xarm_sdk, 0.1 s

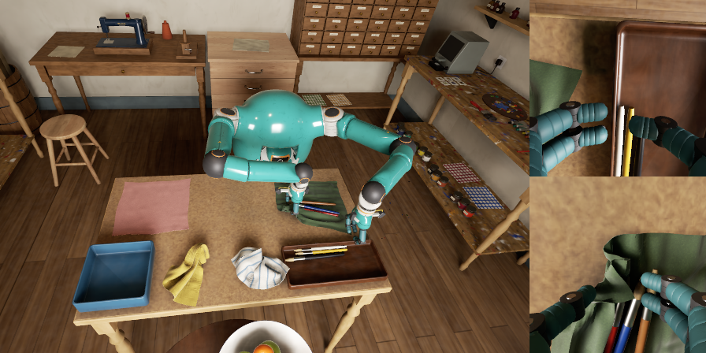R 374 23 36, -20 0 -98, -98 1 20, 45, tips 0 -31 145, 12 31 147, -12 32 147. L 565 215 70, 0 -1 -100, 100 0 0, 18, tips 0 18 129, 12 -17 131, -12 -17 131. Base. Camera 1189 -264 1000, -71 14 -69, 13 99 7
right.set_servo_cartesian([374.2, 23.4, 36.1, 168.3, -0.2, -90.6])
right.set_gripper_position(303)
right.move_thumb(0.0, -30.6, 145.3)
right.move_index(11.5, 31.2, 146.7)
right.move_middle(-11.5, 31.7, 146.6)
left.set_servo_cartesian([564.7, 214.5, 69.7, 179.7, 0.8, 90.2])
left.set_gripper_position(122)
left.move_thumb(0.0, 18.3, 129.4)
left.move_index(11.5, -17.1, 130.8)
left.move_middle(-11.5, -16.5, 130.6)
base.move(0.0, 0.0, 0.0)

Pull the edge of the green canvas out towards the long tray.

right.set_servo_cartesian([372.4, 25.4, 30.3, 167.4, -0.2, -90.6])
right.move_thumb(0.0, -30.7, 145.4)
right.move_index(11.5, 30.3, 146.8)
right.move_middle(-11.5, 30.9, 146.7)
left.set_servo_cartesian([564.7, 214.7, 69.6, 179.7, 0.8, 90.1])
left.set_gripper_position(121)
left.move_thumb(0.0, 18.4, 129.3)
left.move_index(11.5, -17.2, 130.8)
left.move_middle(-11.5, -16.1, 130.5)
